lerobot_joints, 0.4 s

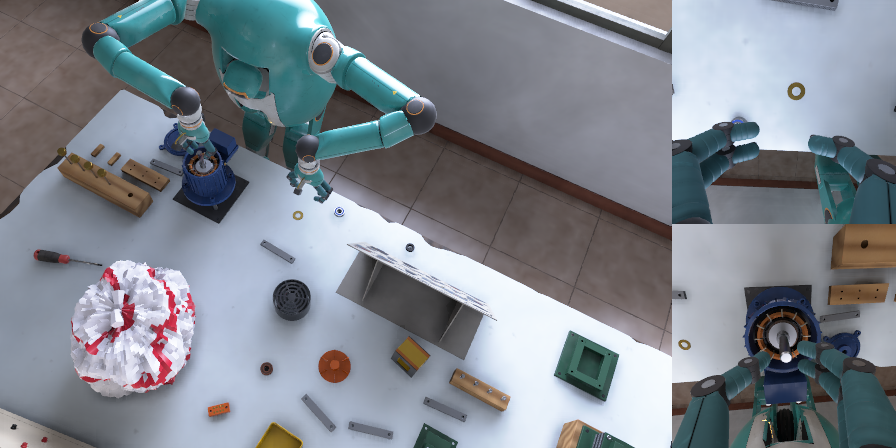R joints 109 37 -78 101 -78 90 -3, 393 2 229, -2 -6 -100, 1 -100 6, 29, tips 0 -24 146, 12 22 146, -12 23 147. L joints 70 97 -74 139 -96 69 -29, 298 313 114, 0 -1 -100, 1 -100 1, 47, tips 0 32 129, 12 -31 130, -12 -32 131. Torso joints 468. Base. Camera 1022 740 1529, -42 -19 -89, -48 88 4
{"right_j1.pos": 108.9, "right_j2.pos": 36.5, "right_j3.pos": -77.8, "right_j4.pos": 101.4, "right_j5.pos": -78.0, "right_j6.pos": 89.7, "right_j7.pos": -3.1, "right_grip.pos": 23, "right_thumb_x.pos": 0.0, "right_thumb_y.pos": -23.6, "right_thumb_z.pos": 145.7, "right_index_x.pos": 11.5, "right_index_y.pos": 22.4, "right_index_z.pos": 146.2, "right_middle_x.pos": -11.5, "right_middle_y.pos": 23.1, "right_middle_z.pos": 147.0, "left_j1.pos": 70.2, "left_j2.pos": 96.7, "left_j3.pos": -73.9, "left_j4.pos": 138.6, "left_j5.pos": -96.0, "left_j6.pos": 69.2, "left_j7.pos": -28.7, "left_grip.pos": 37, "left_thumb_x.pos": 0.0, "left_thumb_y.pos": 32.4, "left_thumb_z.pos": 129.3, "left_index_x.pos": 11.5, "left_index_y.pos": -31.4, "left_index_z.pos": 130.5, "left_middle_x.pos": -11.5, "left_middle_y.pos": -31.8, "left_middle_z.pos": 130.6, "t1.pos": 468.2, "forward.pos": 0.0, "left.pos": 0.0, "turn_left.pos": 0.0}

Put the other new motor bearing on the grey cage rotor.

{"right_j1.pos": 108.7, "right_j2.pos": 50.8, "right_j3.pos": -75.2, "right_j4.pos": 113.8, "right_j5.pos": -74.1, "right_j6.pos": 91.0, "right_j7.pos": -4.2, "right_grip.pos": 48, "right_thumb_x.pos": 0.0, "right_thumb_y.pos": -39.2, "right_thumb_z.pos": 145.7, "right_index_x.pos": 11.5, "right_index_y.pos": 37.8, "right_index_z.pos": 147.3, "right_middle_x.pos": -11.5, "right_middle_y.pos": 38.3, "right_middle_z.pos": 147.0, "left_j1.pos": 57.9, "left_j2.pos": 105.6, "left_j3.pos": -80.8, "left_j4.pos": 134.8, "left_j5.pos": -104.5, "left_j6.pos": 53.3, "left_j7.pos": -40.0, "left_grip.pos": 37, "left_thumb_x.pos": 0.0, "left_thumb_y.pos": 32.4, "left_thumb_z.pos": 129.2, "left_index_x.pos": 11.5, "left_index_y.pos": -32.0, "left_index_z.pos": 130.6, "left_middle_x.pos": -11.5, "left_middle_y.pos": -32.1, "left_middle_z.pos": 130.3, "t1.pos": 468.8, "forward.pos": -0.1, "left.pos": -0.1, "turn_left.pos": 0.0}
